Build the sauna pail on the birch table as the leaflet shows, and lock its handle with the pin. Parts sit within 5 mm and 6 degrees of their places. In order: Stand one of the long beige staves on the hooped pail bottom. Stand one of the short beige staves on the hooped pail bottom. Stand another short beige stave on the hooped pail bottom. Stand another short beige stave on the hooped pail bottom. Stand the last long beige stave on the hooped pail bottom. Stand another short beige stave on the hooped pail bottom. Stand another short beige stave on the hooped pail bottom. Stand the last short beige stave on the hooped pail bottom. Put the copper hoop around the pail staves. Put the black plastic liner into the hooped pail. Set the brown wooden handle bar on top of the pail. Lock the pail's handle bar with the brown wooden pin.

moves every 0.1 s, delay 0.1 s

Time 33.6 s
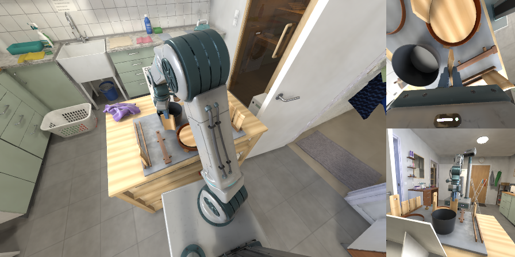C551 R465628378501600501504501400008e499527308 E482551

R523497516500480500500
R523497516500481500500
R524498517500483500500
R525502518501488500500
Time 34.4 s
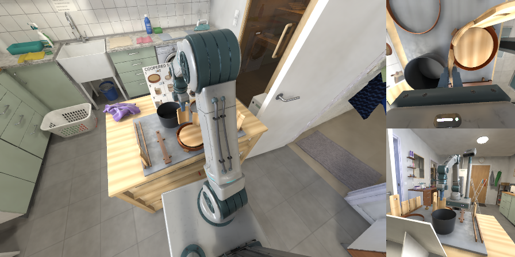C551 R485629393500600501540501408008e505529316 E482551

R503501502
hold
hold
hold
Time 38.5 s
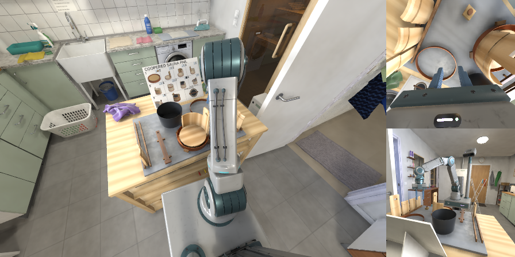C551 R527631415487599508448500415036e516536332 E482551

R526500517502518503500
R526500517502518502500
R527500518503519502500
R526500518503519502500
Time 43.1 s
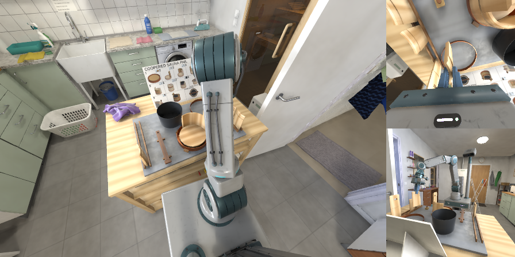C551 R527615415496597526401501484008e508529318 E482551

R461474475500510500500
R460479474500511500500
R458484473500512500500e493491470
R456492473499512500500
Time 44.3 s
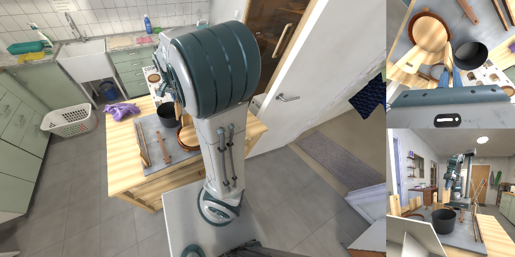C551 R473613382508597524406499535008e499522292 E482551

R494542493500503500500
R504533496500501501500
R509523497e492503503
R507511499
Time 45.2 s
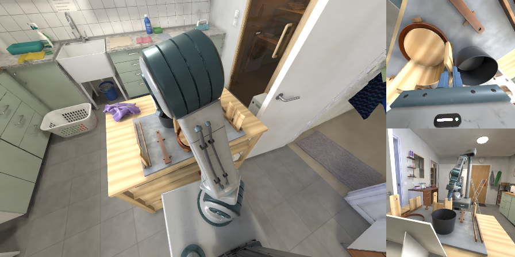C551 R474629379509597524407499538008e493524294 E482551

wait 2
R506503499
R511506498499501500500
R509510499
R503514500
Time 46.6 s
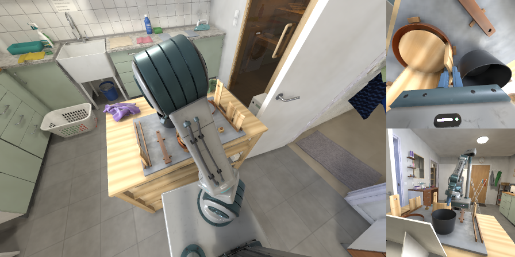C551 R477640379509597524408499538008e488527299 E482551

R500502500500500500527
hold
hold
hold
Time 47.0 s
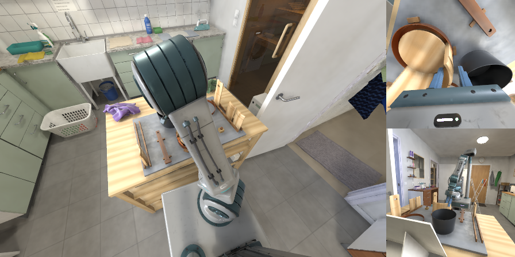C551 R477641379509597524408499538035e488527299 E482551

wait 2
R503485503500499500500
R508472509500497500500
R519469520500494500500
R528475531500490500500
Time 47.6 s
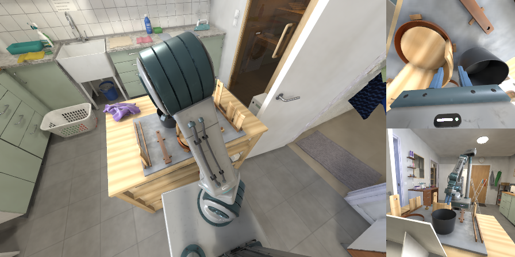C551 R479633382508597524406499535035e494525298 E482551

R534483538500488500500
R536488540500488500500
R537490541500487500500
R536490542500487500500
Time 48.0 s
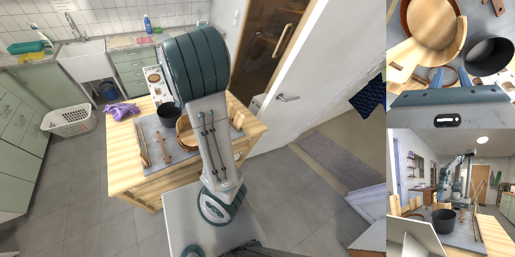C551 R496626399503597525401499516035e499526307 E482551

R537490541500487500500
R537490541501487500500
R537490541501487500500
R537490541500487500500
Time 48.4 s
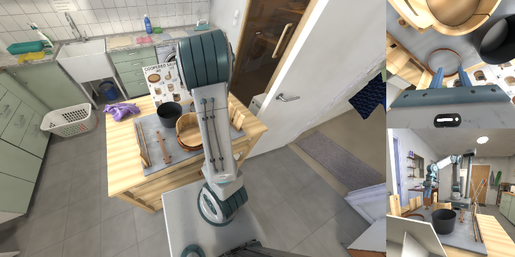C551 R510622415499597525400499500035e505531320 E482551

R537490541500487500500
R537490541501487500500
R537489540501487500500
R537490540501488500500
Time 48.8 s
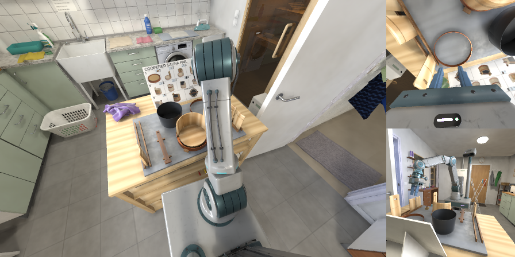C551 R526618432495597525402500481035e514539335 E482551

R536492539501488499500
R533494536501489500500
R526498529501491500500
R518502520501494500500
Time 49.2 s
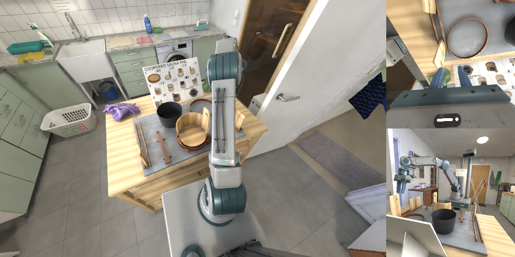C551 R541615447491597524407500464035e525553349 E482551

R508502511501497500500
hold
hold
hold
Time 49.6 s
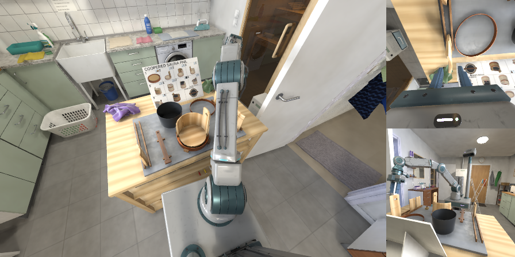C551 R544615451490597524408500460035e527556352 E482551

hold
R500508500
R500515499
R499521499
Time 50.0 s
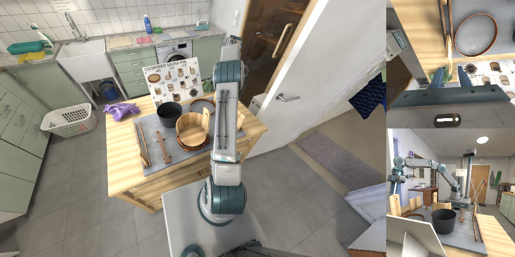C551 R544619451490597524408500460035e527556352 E482551

R499521500
R500518500
R500514500
R500507499
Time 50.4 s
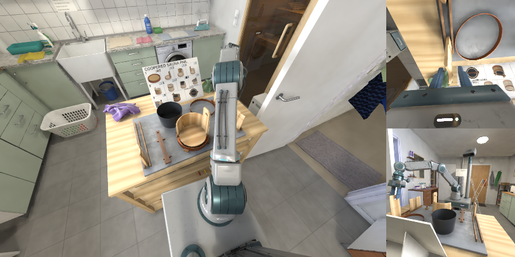C551 R544626451490597524408500460035e527557352 E482551

hold
R500500500
R500500500499500500464
hold
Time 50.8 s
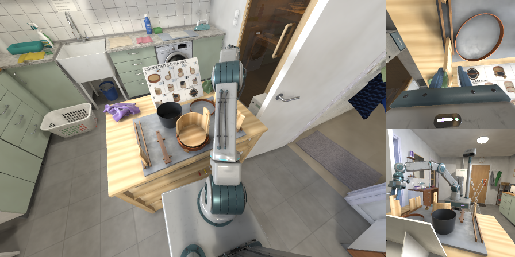C551 R544627451490597523408500460018e527557352 E482551

hold
hold
R500498500
R500491500
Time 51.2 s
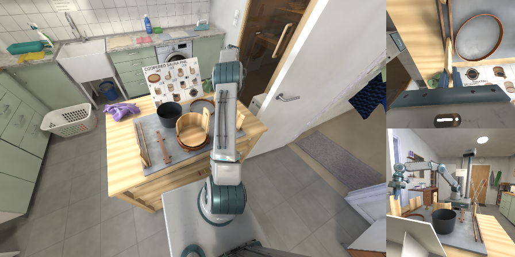C551 R544627451490597523408500460009e527557353 E482551

R500483500
R500481500
R500485500
R500492500
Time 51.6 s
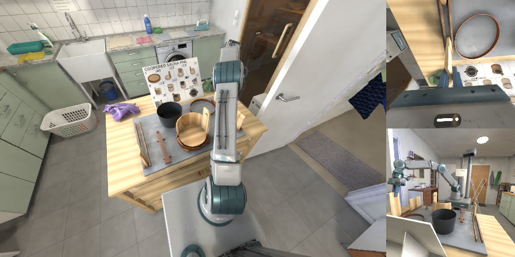C551 R544620451490597523408500460009e527556352 E482551

hold
hold
R494491492e491489492
R487481482e486477482
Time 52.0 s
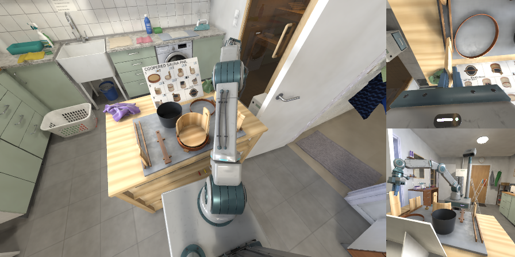C551 R543619449490597523408500461009e525555350 E482551

R478474471
R474474465
R472475463
R471475462
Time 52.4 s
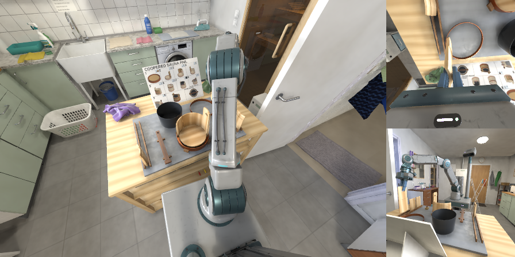C551 R533608437490597524408500461009e519540337 E482551

R471475461499499500500
R472475461
R472476462
R471476462
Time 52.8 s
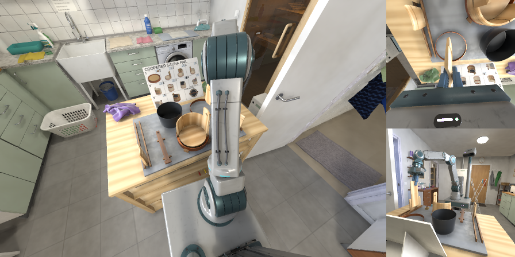C551 R520598420490597524408500460009e514529320 E482551

R471477461
R471479461
R470483460
R469488459
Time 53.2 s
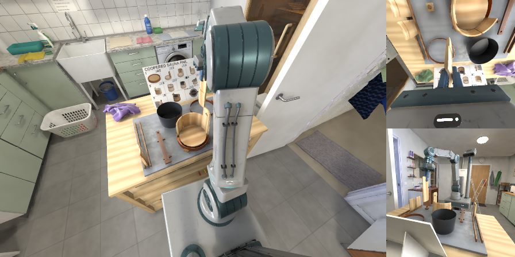C551 R507589404490597524408500460009e514522302 E482551

R468494458
R468498458
R468499458
R468500457499499500500
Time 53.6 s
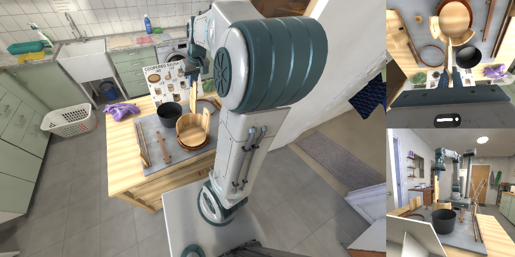C551 R493587386490597523408500460009e518519287 E482551

R468500457
R468501458
R469505459
R471512461
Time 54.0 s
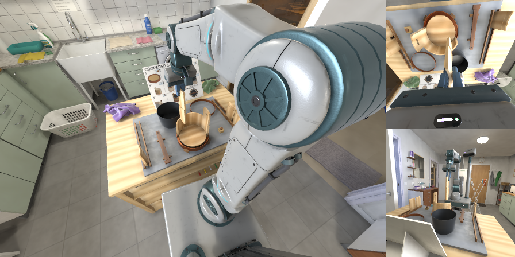C551 R479588368489597523409500459009e523518276 E482551

R477527470
R484540479
R492545489
R499542496
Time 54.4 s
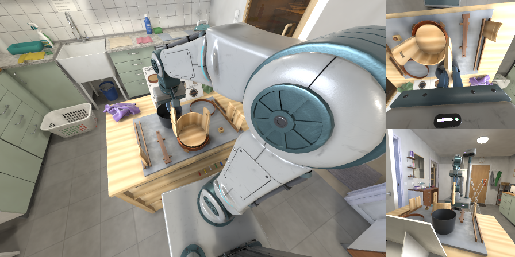C551 R472603359489597523409499459009e523518275 E482551

R504533502
R507523505
R506511504
R503503501
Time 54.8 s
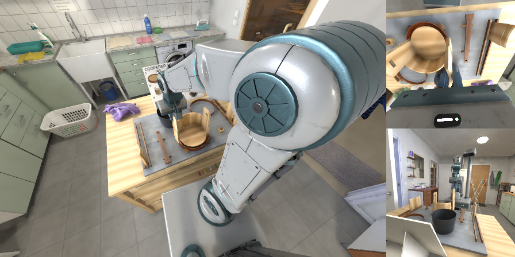C551 R474614360489597522409499459009e521518278 E482551

R500500500500500499500
R500499500
hold
hold
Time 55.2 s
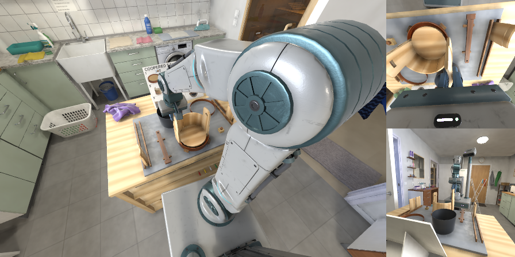C551 R474614360490597522409500459009e521518278 E482551

hold
R500500500
hold
R504502502
R507505505
R506509505
R504511504
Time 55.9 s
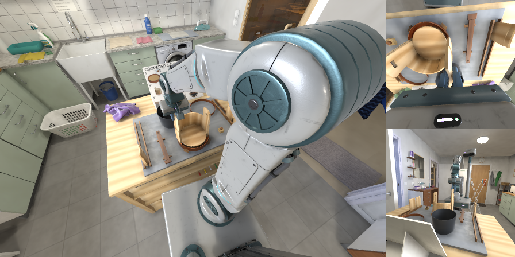C551 R476615361490597522409500459009e520518280 E482551

R502512501
R501513500
R500514500
R499514500
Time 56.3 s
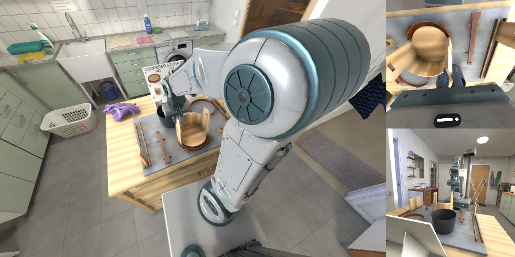C551 R476621362490597522409500459009e518518282 E482551

R500513500
R500512499
R500507499500500501500
hold
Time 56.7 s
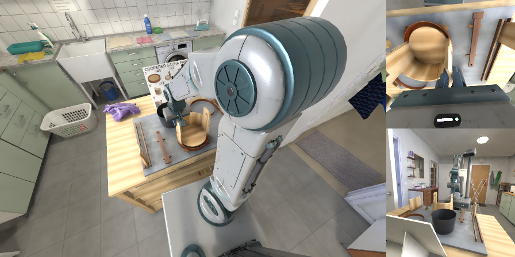C551 R476626362490597523409500459009e517519284 E482551

hold
hold
R499502500499500500527
hold
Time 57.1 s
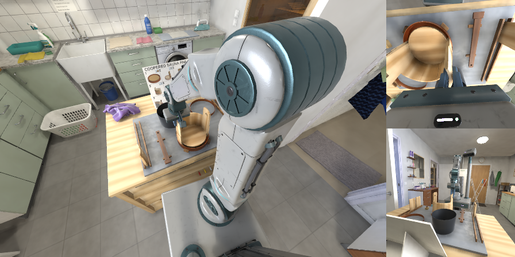C551 R476626362490597523409500459011e517519285 E482551

hold
hold
hold
hold
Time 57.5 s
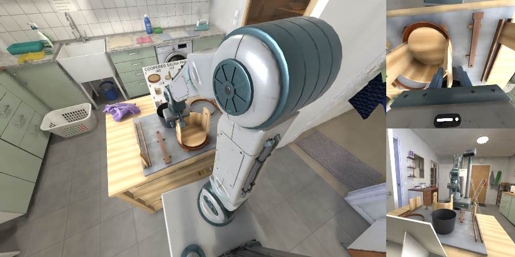C551 R476626362490597522409500459036e516519285 E482551

R500487501
R502472501
R509460504
R518458510
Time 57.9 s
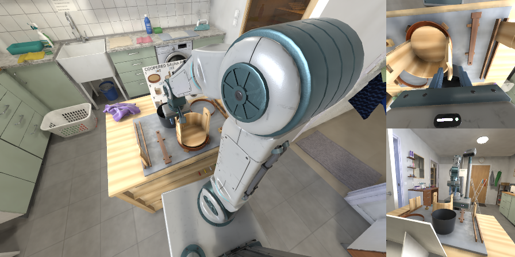C551 R478616362490597522409500459036e520518280 E482551

R531470519
R542486526500501500500
R548497530
R549500530
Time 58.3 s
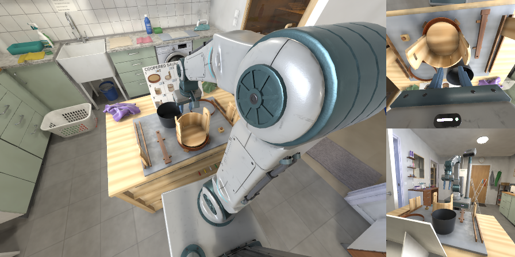C551 R494608372490597522408499460036e522518280 E482551

R548500529
R548501529
R549502530501500500500
R549503530
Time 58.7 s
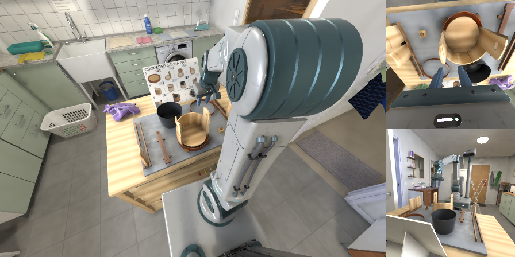C551 R515608384490597523408500460036e520519289 E482551

R548508529
R546514528
R545520528e496512540
R544523527501501500500
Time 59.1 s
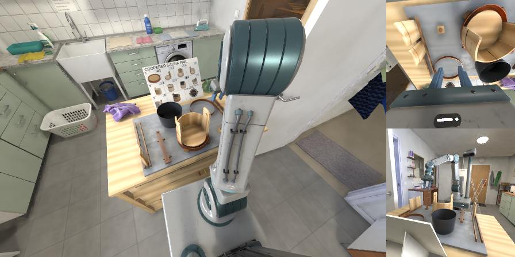C551 R535614396490597523408500460036e519523304 E482551

R543525527
R543525526
R540528524
R535529521
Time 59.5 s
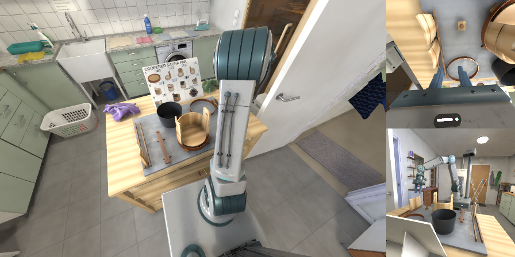C551 R553625407490597523408500460036e523530322 E482551

R525526516
R516521510
R507512504
hold
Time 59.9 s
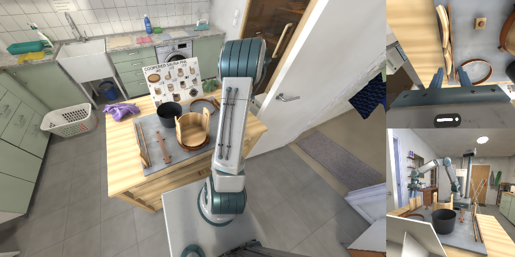C551 R561634411490597523408500460036e527536330 E482551

hold
hold
hold
R500508500
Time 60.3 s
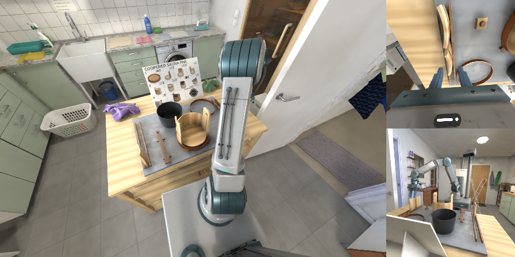C551 R561634411490597524408500460036e527536330 E482551

R500516500
R500519500
R500515500
R500509499
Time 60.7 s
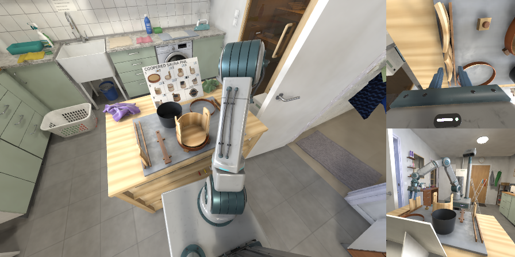C551 R561640411490597523408500461036e528538333 E482551

hold
R500500500
R500500500501500499464
hold
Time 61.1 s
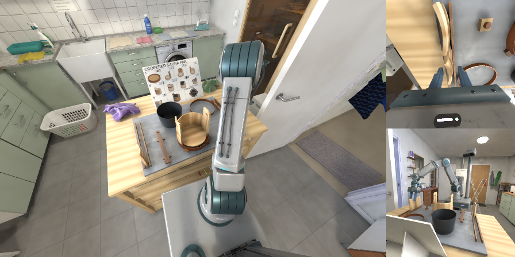C551 R561641411491597524408501461024e528538333 E482551

R499499500500500500500
hold
R500498500
R500492500
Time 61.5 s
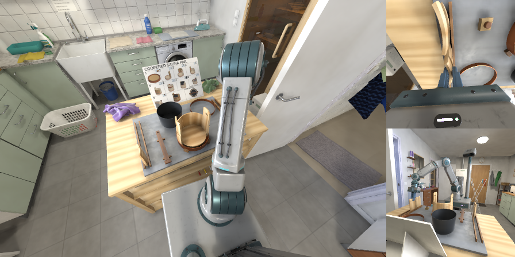C551 R561641411491597524408501461008e528537333 E482551

R500484500
R500482500
R500484500
R501491500
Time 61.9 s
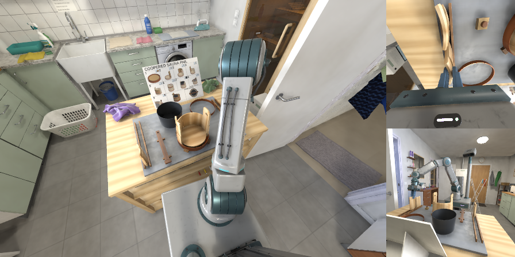C551 R561635411491597524408501461008e527536330 E482551

hold
hold
R500500500
R498498499
R493491494500498500500
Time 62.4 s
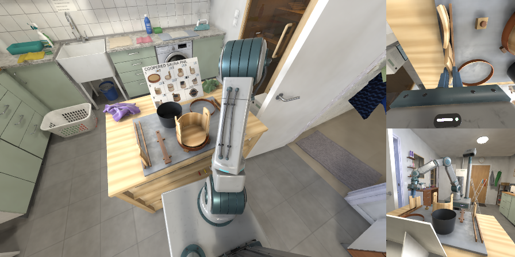C551 R561634411491597524408501461008e527535330 E482551

R487481488500496500500
R480470481500494500500
R476464475500493500500
R473460473500492500500
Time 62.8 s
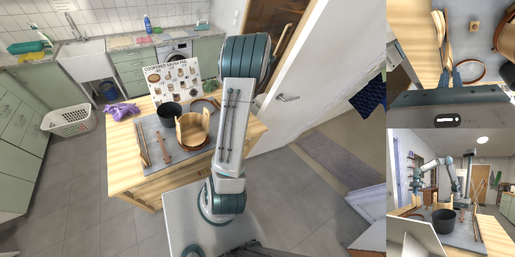C551 R555625405489597524411501455008e524528318 E482551

R473460473499491500500
R472460474499491501500
R472460474499491501500
R472460473500491500500
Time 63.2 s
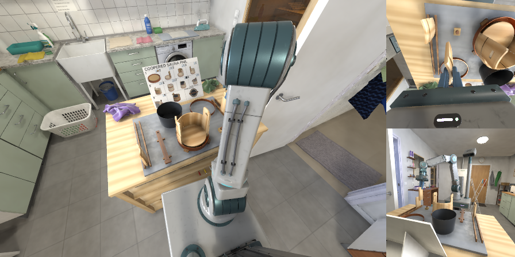C551 R543608394486597522417501444008e522521301 E482551

R472460473500491500500
R471462472499491500500
R469467471499491500500
R466477467500489501500
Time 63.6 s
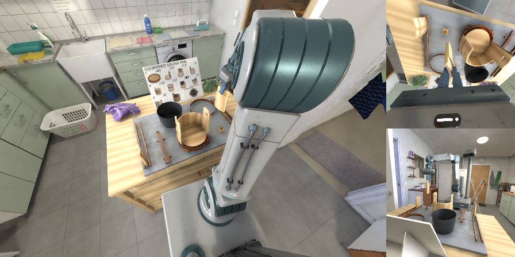C551 R531591383484597520425501434008e523518284 E482551

R462488464500488501500
R462502463499488500500
R463515465499489500500
R467527469500489501500
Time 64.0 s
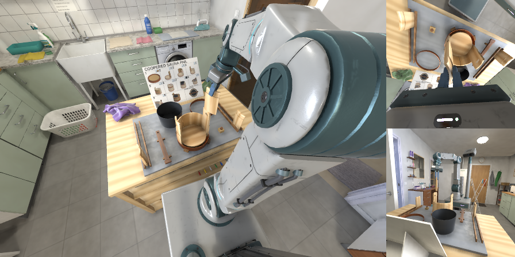C551 R515588368480597517437501422008e526518270 E482551

R470535471500490501500
R472539473500491500500
R473540474499492500500
R473539474499492500500
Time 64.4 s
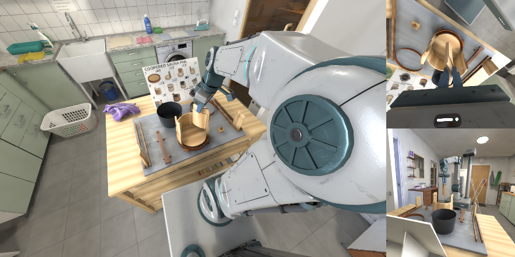C551 R501604356478597514449501414008e528519265 E482551

R474539475500492501500
R476538478500492501500
R479536482500493500500
R486530494500495500500
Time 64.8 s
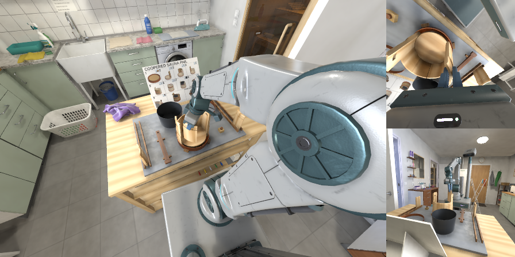C551 R491620346476596511459500409008e527519268 E482551

R493523504
R499512506
hold
hold
